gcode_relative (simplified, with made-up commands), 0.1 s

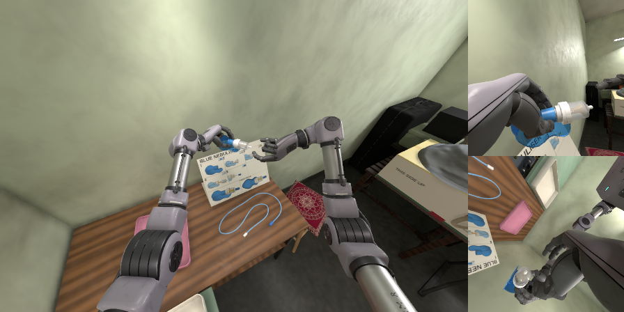R 671 -218 461, 68 70 -21, -73 63 -27, 58, tips 15 10 124, 24 83 126, 5 83 125, -11 40 66, -27 37 59. L 766 -118 437, 8 -74 -67, -77 38 -51, 21, tips 10 -25 124, 22 -59 124, 5 -63 125, -12 -44 56, -28 -40 51. Base. Head -13 44. Camera 240 -18 866, 70 -16 -70, -22 -98 0

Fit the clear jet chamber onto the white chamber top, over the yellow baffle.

T1 G91 G1 X0.8 Y3.1 Z-0.7 A0.0 B0.0 C0.0 S57.7
T2 G91 G1 X0.0 Y0.0 Z0.0 A0.0 B0.0 C0.0 S6.1
T2 M100 (thumb) -0.8 0.4 1.0
T2 M100 (index) 1.0 -0.8 0.5
T2 M100 (middle) 0.0 0.9 0.0
